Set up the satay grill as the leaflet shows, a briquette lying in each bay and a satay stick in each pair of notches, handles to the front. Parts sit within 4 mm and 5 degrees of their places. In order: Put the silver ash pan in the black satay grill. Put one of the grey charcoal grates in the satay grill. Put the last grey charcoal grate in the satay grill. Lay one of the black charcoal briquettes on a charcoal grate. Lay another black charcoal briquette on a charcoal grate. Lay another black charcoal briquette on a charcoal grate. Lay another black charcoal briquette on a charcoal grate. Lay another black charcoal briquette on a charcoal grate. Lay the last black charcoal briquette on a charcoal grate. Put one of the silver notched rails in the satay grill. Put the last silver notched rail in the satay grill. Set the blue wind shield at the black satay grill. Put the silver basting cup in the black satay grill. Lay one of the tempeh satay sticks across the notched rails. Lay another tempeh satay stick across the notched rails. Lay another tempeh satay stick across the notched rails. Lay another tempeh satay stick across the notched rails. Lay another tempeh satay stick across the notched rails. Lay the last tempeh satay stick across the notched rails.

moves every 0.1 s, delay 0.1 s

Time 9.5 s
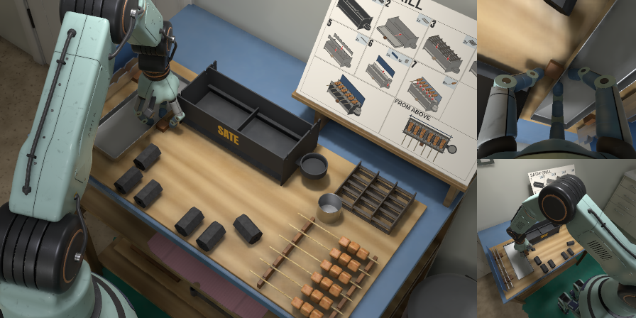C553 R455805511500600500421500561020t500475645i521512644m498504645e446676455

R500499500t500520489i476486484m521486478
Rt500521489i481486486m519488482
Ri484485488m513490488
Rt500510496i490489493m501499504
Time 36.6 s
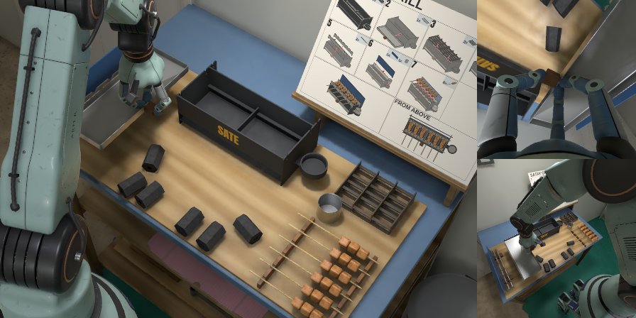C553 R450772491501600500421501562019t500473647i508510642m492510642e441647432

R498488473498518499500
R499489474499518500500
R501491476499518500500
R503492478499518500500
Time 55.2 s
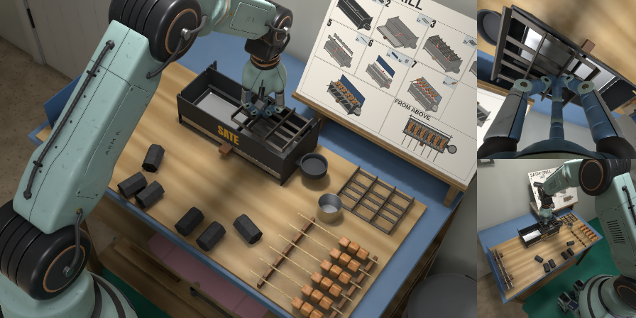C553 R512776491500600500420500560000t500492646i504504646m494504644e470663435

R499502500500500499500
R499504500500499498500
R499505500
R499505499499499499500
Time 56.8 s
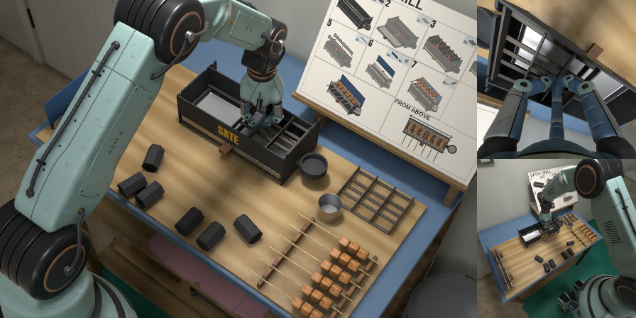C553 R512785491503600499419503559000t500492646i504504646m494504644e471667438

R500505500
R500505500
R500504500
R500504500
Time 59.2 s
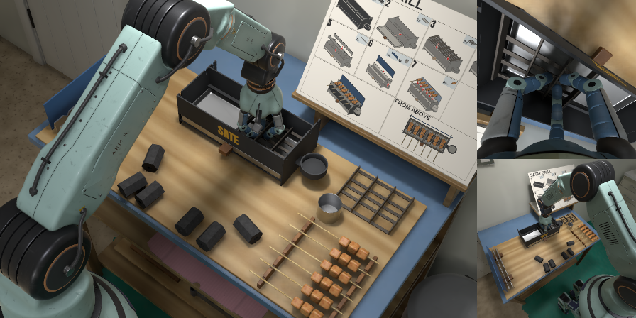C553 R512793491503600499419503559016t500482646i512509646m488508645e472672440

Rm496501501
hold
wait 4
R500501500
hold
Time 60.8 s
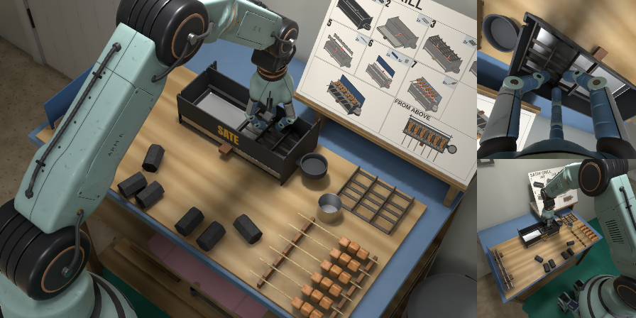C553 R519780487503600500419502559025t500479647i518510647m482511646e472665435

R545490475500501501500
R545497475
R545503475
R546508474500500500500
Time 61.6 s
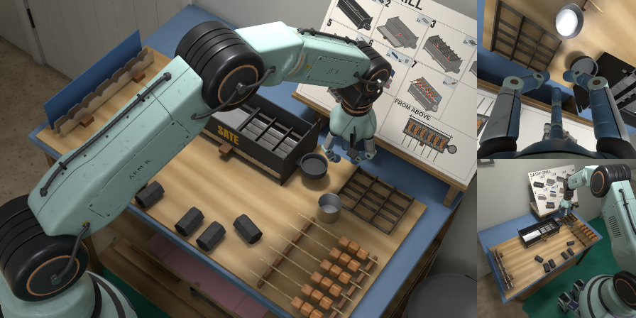C553 R558783465500600500419500559025t500479647i518510647m482511646e492676424

R528533484
R517530491
R507523497
R502512499
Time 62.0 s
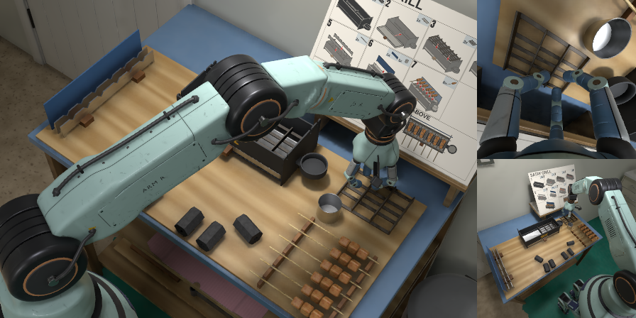C553 R568796459500600500420500560025t500479647i518510647m482511646e501691422

hold
hold
hold
hold
R499507499
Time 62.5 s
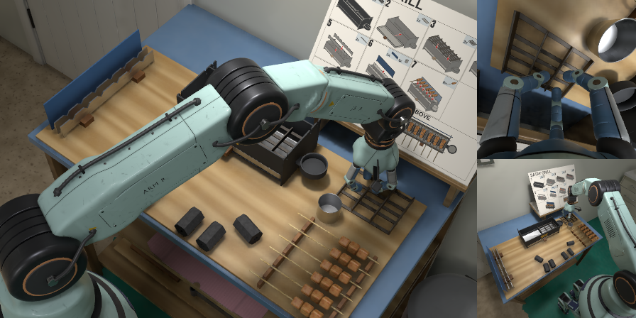C553 R568798459500600500420500560025t500479647i518510647m482511646e502693422

R499514499t500505500i495498500m504498500
R499516499
R500513500t500506500i495497500m504498500
R500507500501500500500t500505500i495497500m504497500
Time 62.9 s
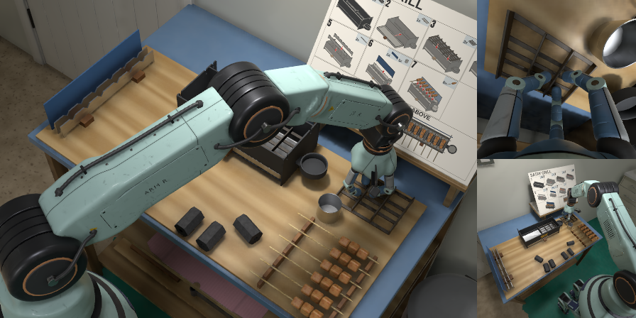C553 R568802459500600500420500560019t500483647i515509647m484509647e502695423

R500502500t500505500i495497500m504497500
Rt500505500i495497500m504497500
Rt500506500i499499500m504497500
Rt500506500i501500499m505497500
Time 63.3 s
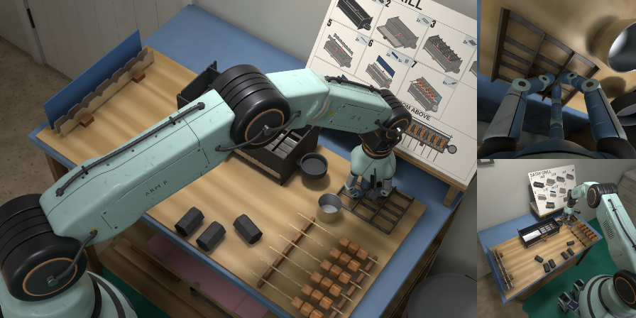C553 R568804459500600501420500560009t500489647i510507647m488507647e503697423

Rt500500499m505497499
Rm506496499
Rt500502499i500499500m504496499
Rt500515493i486491492m515490490
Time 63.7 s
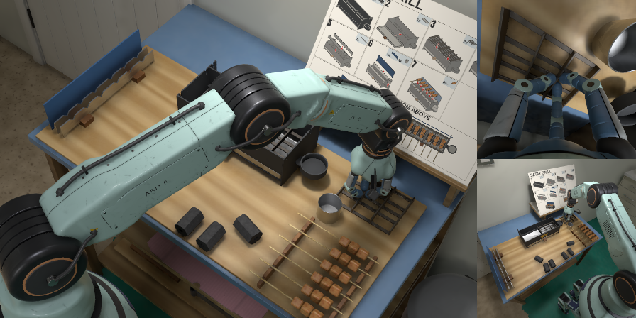C553 R568804459500600501420500560007t500489647i511507647m492506648e503697423

Rt500526485i473484480m526484477
Rt500532477i467480469m533479466
R500500500i470481472m530479468
R500498500t500530478i470481471m530479469
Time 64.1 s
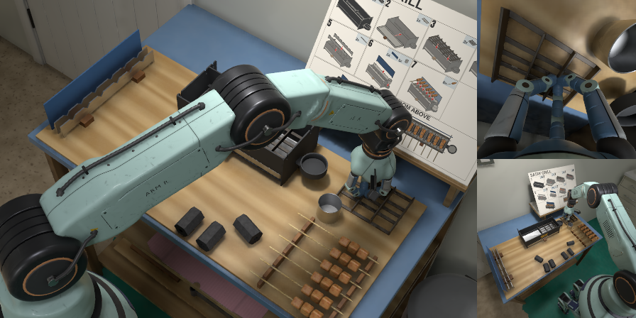C553 R568804459500600501420500560000t500493646i506505645m496505646e503697423

R500490500
R500479500
R499467501
R496457503
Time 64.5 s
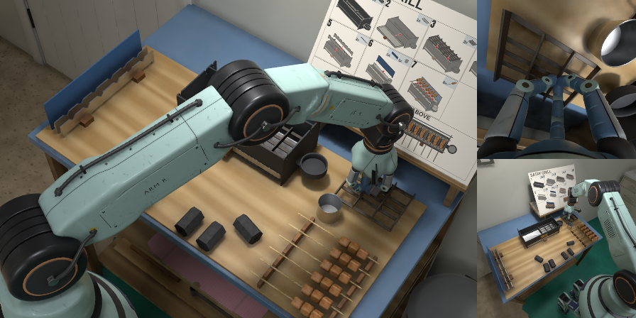C553 R568798459500600501420500560000t500493646i506505645m496505646e502694422

R487455508
R478457514
R469464519
R463472523
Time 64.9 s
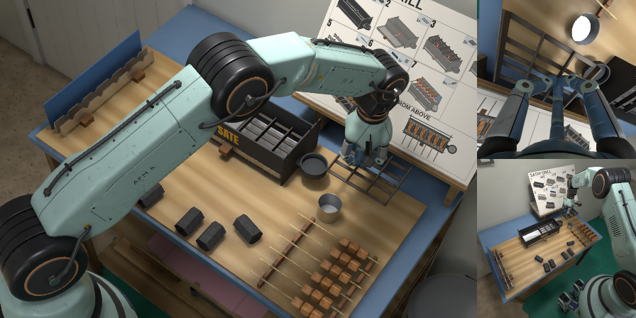C553 R561780463501600501420500560000t500493646i506505645m496505646e496680422

R459478526499500501500
R458483527
R457488528
R456491528
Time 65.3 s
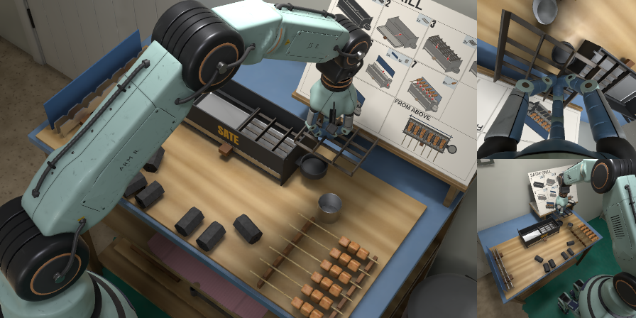C553 R543771475500600500420500560000t500493646i506505645m496505646e485668426

R455493528
R454494529
R454497529
R456499528
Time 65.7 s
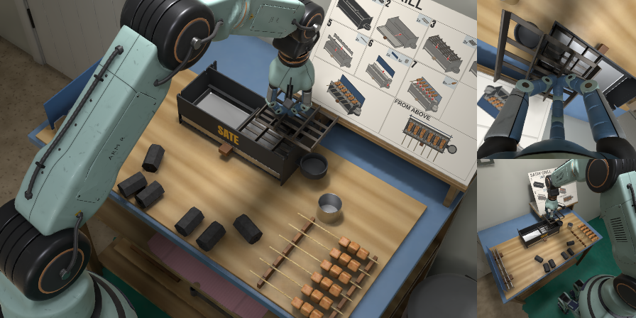C553 R523769487500600500420500560000t500493646i506505645m496506646e474663431

R455500528
R455501528
R456503528
R455506528
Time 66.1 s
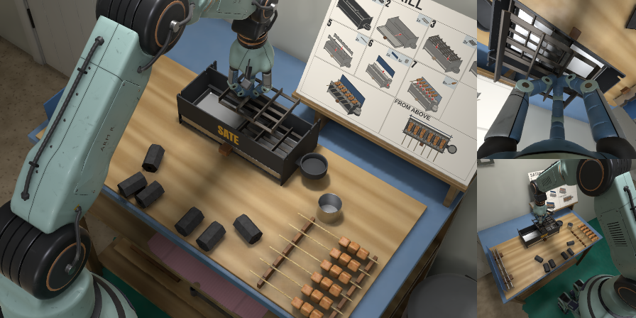C553 R503769500500600500420500560000t500493646i506505645m496506646e465661436

R459508526
R462510524
R473512517500500500500
R484511510
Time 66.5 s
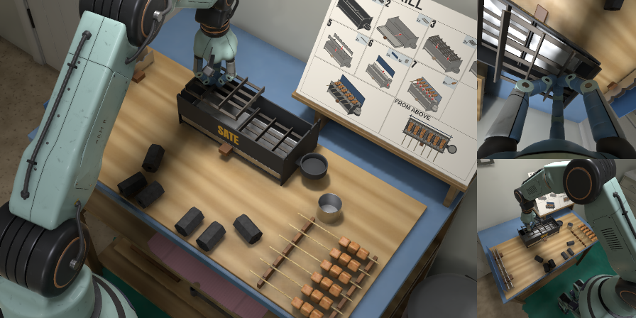C553 R486774511500600500420500560000t500493646i506505645m496506646e458664443

R493506504
R498501501
hold
R500499500
hold
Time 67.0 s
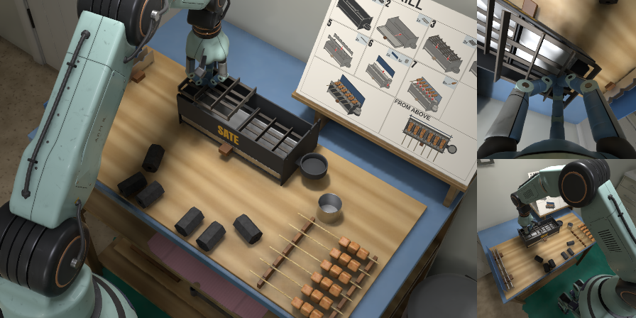C553 R483776513500600500420500560000t500493646i506505645m496506646e456666446

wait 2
R500501500499500499500
R500504501498501498500
R501505501499502497500
R501505501499502497500
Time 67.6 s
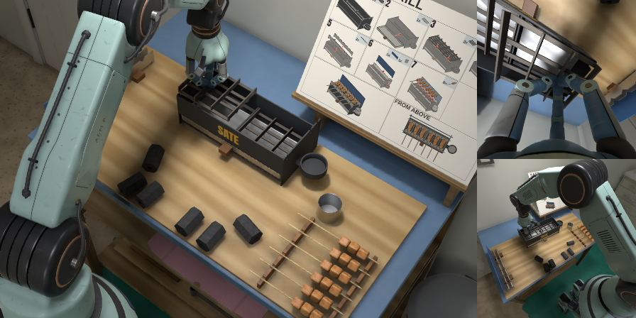C553 R483778514502600498421502561000t500493646i506505645m496506646e456667446

R501505500499501498500
R500505500
R500504500
R500504500
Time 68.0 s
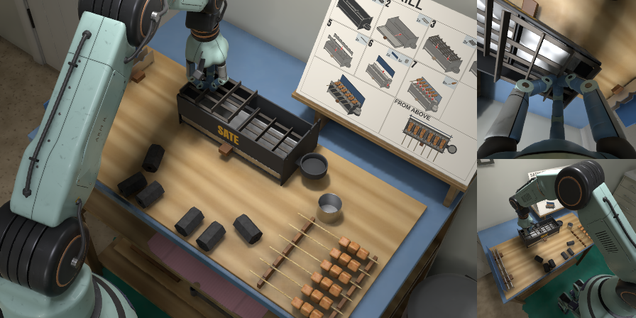C553 R483780514504600498422504562000t500493646i506505645m496506646e456669448

R500505499
R500505499
R500505500
R500505500
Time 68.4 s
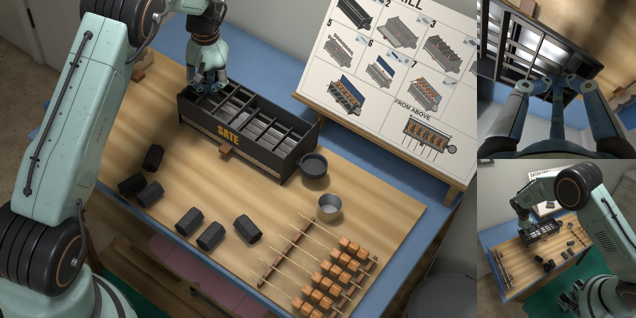C553 R483783514504600498422504562000t500493646i506505645m496506646e456670448

R500505500
R500504500
R500504500
R500505500
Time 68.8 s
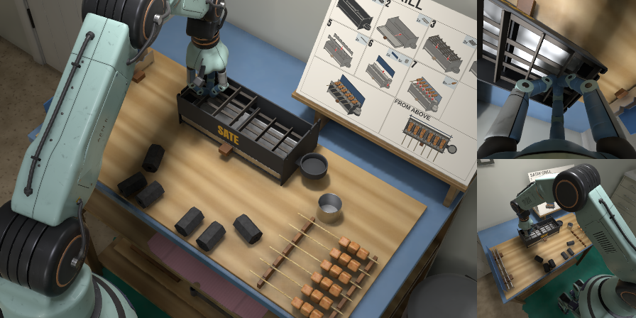C553 R483785514504600498422504562000t500493646i506505645m496506646e456671449

R500505500
R500505500
R500505500
R500505500
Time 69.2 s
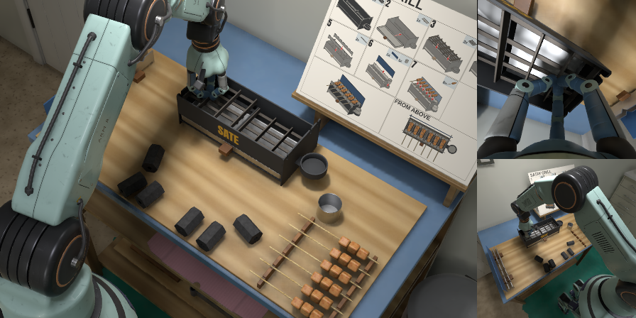C553 R483788514504600498422504562000t500493646i506505645m496506646e457673450

R500504500
R500504499
R500505499
R500505500
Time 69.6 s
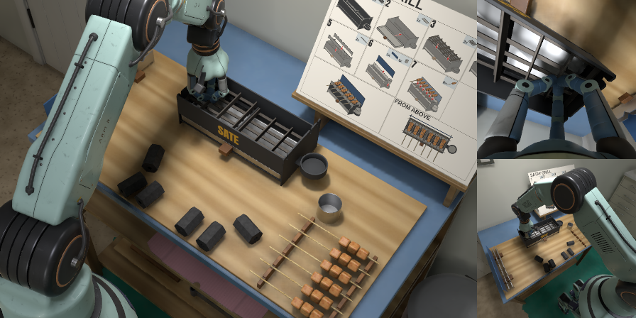C553 R483790514504600498422504562000t500493646i506505645m496506646e457674451

R500505500
R500504500
R500504500
R500503500
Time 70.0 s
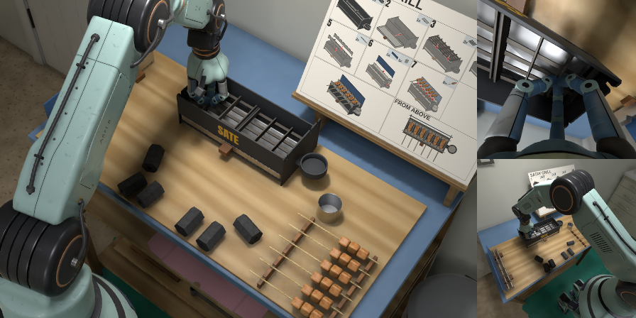C553 R483793514504600498422504562000t500493646i506505645m496506646e457676451

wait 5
R500500500t500516491i483489488m517488487
Rt500501500i499500500m501500500
Rt500498500i502501500m498501500
Rt500496500i503502500m497502500
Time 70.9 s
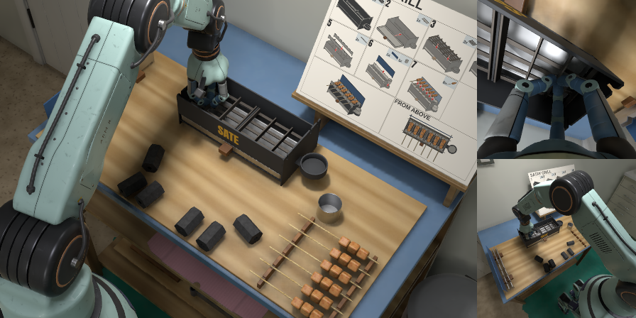C553 R483793514504600498422504562002t500491647i507506645m495507646e457676452

Rt500489499i509504500m491504500
Rt500488499i507503501m489503500
Rt500492499i506502501m490503500
Rt500498500i504501501m494501500
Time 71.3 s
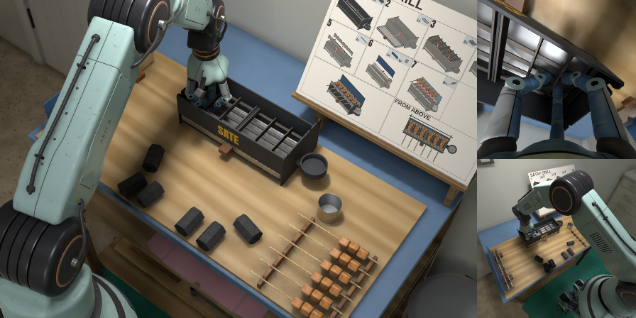C553 R483793514504600498422505562021t500479646i515510646m485510646e457676452

hold
hold
R500493500t500487500i512506500m489506500
R500485500t500475500i522512500m479512500
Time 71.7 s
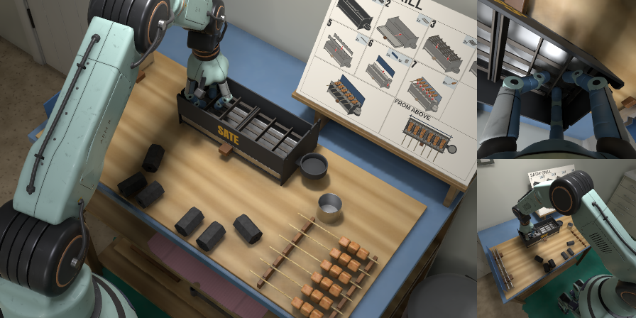C553 R483793514504600498422505562024t500480646i517510646m482511646e457676452

R499477500t500476500i522512500m479512500
R499474499499501500500
R497473498500502500500m490505500
R494476495500503500500m495502500
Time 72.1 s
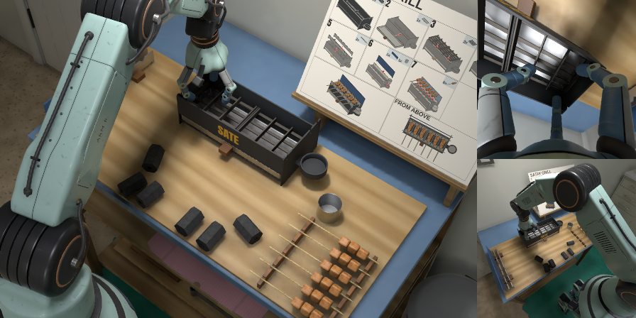C553 R483783513504600497422505563073t500454647i539522646m462522646e456671449

R491479491500504501500m498501500
R487483488500506501500
R484488486501508501500m501500500
R482492484501509501500
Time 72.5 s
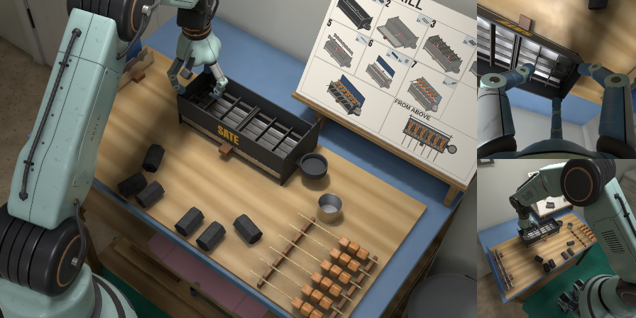C553 R478774509503600498427504569077t500454647i540523646m459524646e453663444

R480496481500510501500
R479499480501510501500
R477503479501511501500
R476506478501512501500
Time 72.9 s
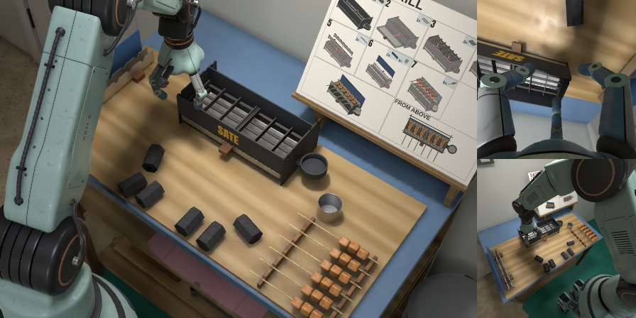C553 R469773501502600500439501579077t500454647i540523646m460524646e449655438

R477508479501511501500
R477511479501511501500
R478514479501511501500
R479515480501510501500
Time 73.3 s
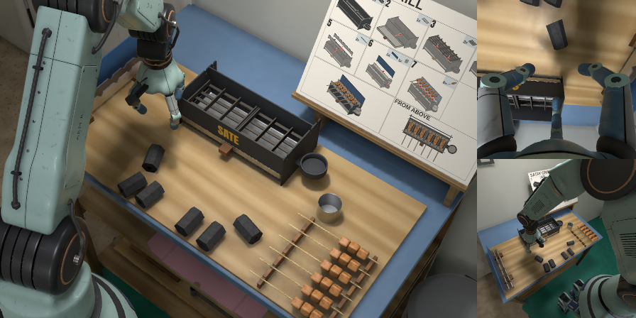C553 R458778491501600502454499589077t500454647i540523646m460524646e445650434

R480517482501509501500
R482519484501509500500
R486520487501507500500
R489520490501505501500
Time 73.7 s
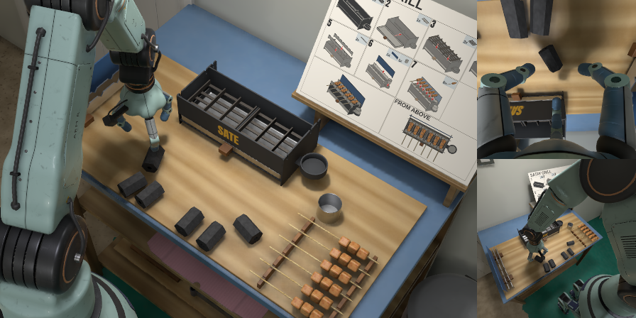C553 R450786484501600503467497594077t500454647i540523646m460524646e442650435

R493520494501503501500
R496518496500502500500
R498510499
hold
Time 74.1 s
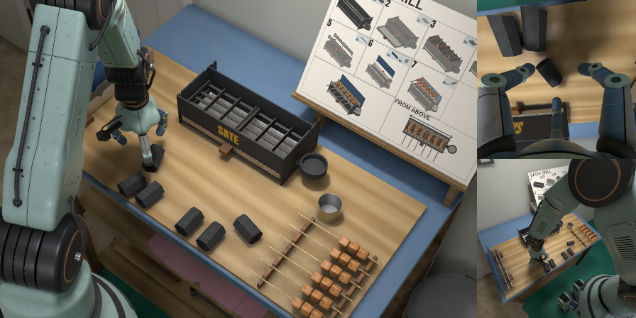C553 R447794481501600504471497596077t500454647i540523646m460524646e442654439

hold
hold
hold
R500507501
R499514502501499500500t500506500i495497500m505497500
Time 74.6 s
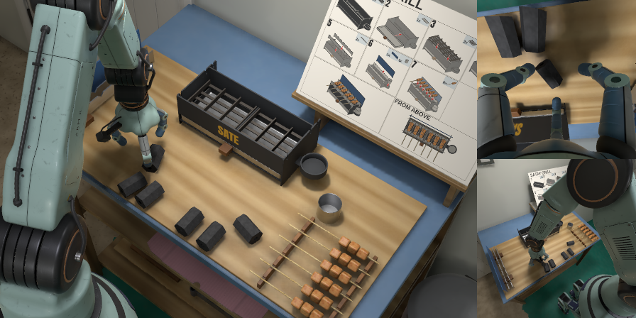C553 R447794482501600504471496596077t500454647i540523646m460524646e442654439

R499516501t500512500i490494500m510494500
R500514500t500512500i490494500m510494500
R500508500t500502500i498499500m502498500
R500503500t500503499i496498499m505496499
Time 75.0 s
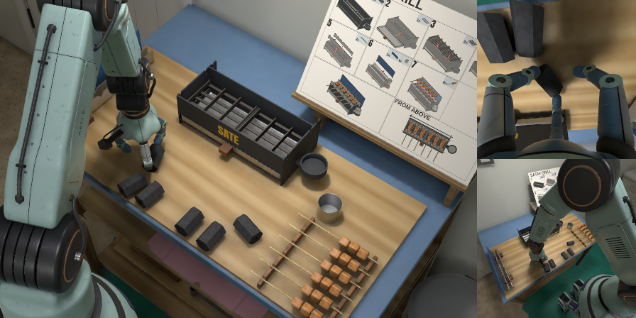C553 R447800482501600505470496595060t500463647i532518646m466521647e443658444

Rt500506498i493496498m509492497
Rt500508498i491495497m510492497
Rt500510498i491495498m512491497
Rt500510498m511490497
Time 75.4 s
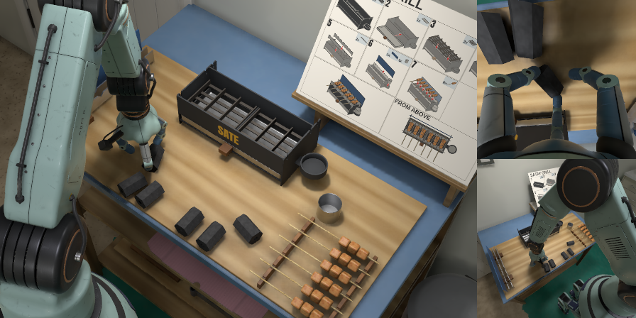C553 R447801482501600505470496595054t500463646i525514644m468521646e443659444

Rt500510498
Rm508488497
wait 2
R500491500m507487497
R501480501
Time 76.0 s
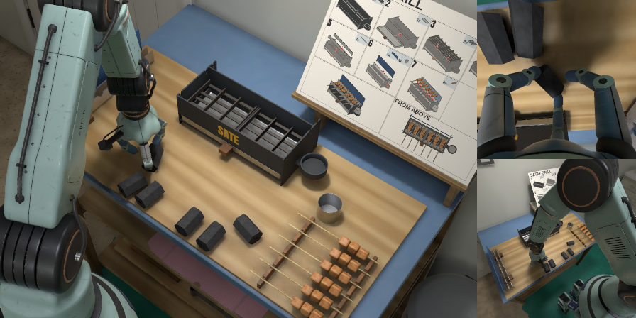C553 R447801482501600505470496595049t500463646i521512644m470522646e443659444

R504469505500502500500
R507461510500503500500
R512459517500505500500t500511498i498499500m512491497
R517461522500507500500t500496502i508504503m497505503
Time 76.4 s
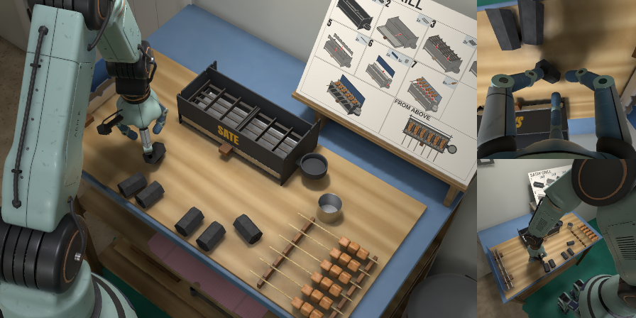C553 R449788484501600505473495596039t500471645i521512644m474512644e442651436

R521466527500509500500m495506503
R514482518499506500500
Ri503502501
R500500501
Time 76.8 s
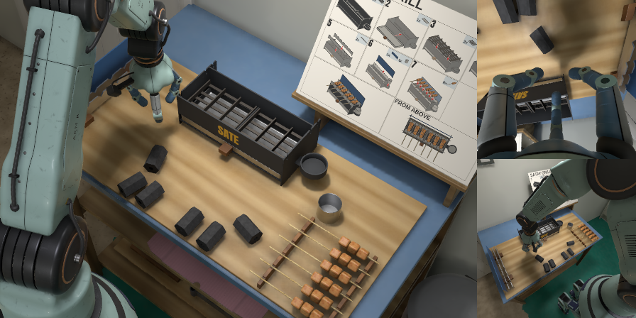C553 R456774493501600505483496598048t500467647i528515646m472516646e443648433

hold
Rt500498500i502502500m498501500
R499501499t500487500i512507500m488507500
R498502497t500487500
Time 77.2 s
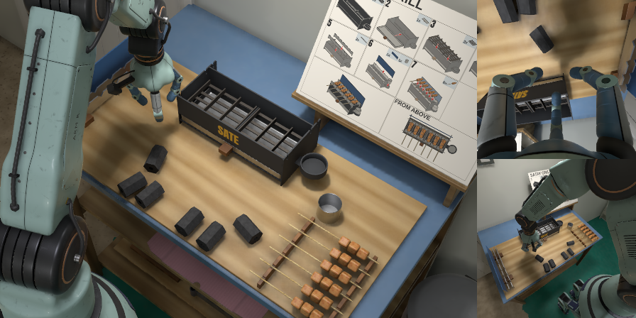C553 R456774494501600504483496599050t500467647i529516647m471516646e443648433

R497505494500499500500
R495510491
R493515488500499500500
R492518487500498500500
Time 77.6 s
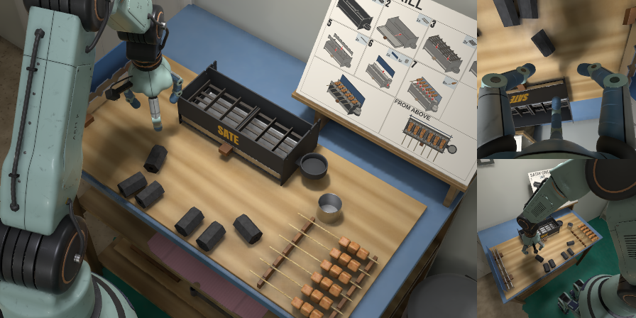C553 R455777491501600504482496598075t500454647i540523647m460523646e443648433

R492520487500498500500
R492522486500498500500
R493522486500498500500
R494520488
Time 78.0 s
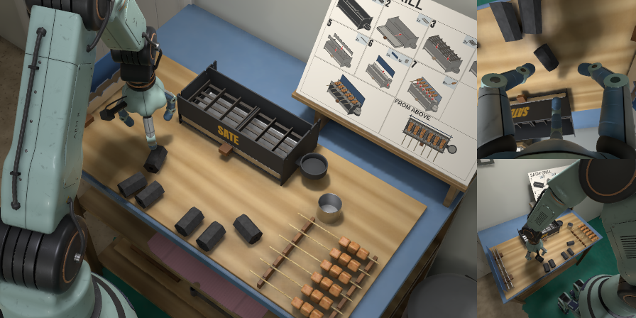C553 R451785485501600504480496598076t500454647i540523647m460523646e443650435

R495516492500499500500
R497513494
R498508497
hold
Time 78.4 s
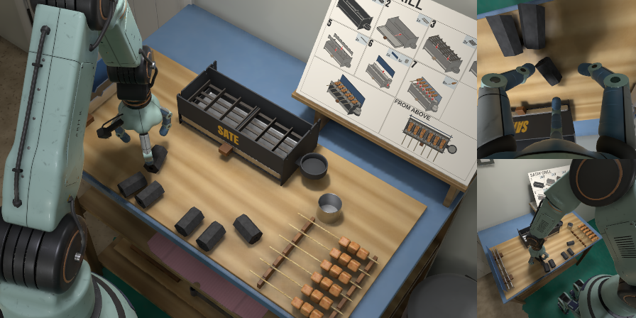C553 R449793481501600504478496597076t500454647i540523647m460523646e443654439

hold
hold
hold
R500507501500499500500
R500515502t500506500i495497500m505497500
